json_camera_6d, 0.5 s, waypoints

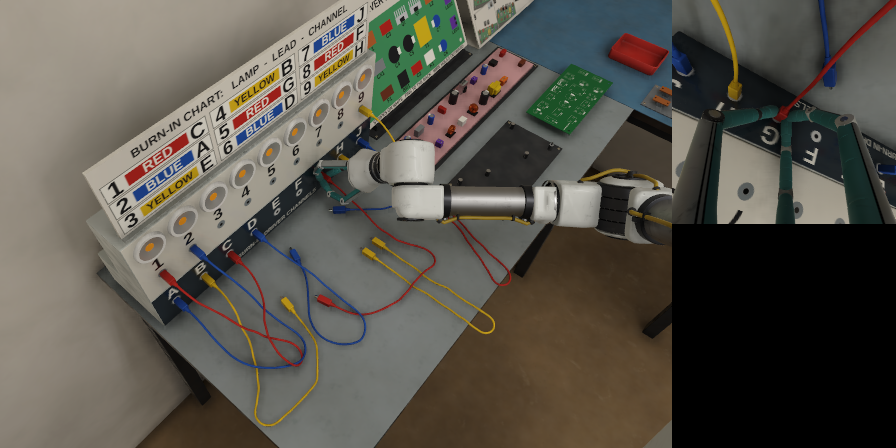R -25 -100 1176, -54 2 84, -66 61 -44, 7, tips 0 -15 198, 4 7 197, -5 7 198. Base. Camera 957, 1 -58 -82
{"arm": {"position": [-0.025, -0.100, 1.176], "rotation": [0.523, 0.795, 0.309, -0.663, 0.607, -0.439], "gripper": 0.007, "thumb": [0.000, -0.015, 0.198], "index": [0.004, 0.007, 0.197], "middle": [-0.005, 0.007, 0.198]}, "base": [0.000, 0.000, 0.000]}

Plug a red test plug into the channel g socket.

{"arm": {"position": [0.012, -0.081, 1.134], "rotation": [0.586, 0.781, 0.219, -0.654, 0.615, -0.441], "gripper": 0.016, "thumb": [0.000, -0.018, 0.198], "index": [0.009, 0.009, 0.197], "middle": [-0.010, 0.009, 0.198]}, "base": [0.000, 0.000, 0.000]}
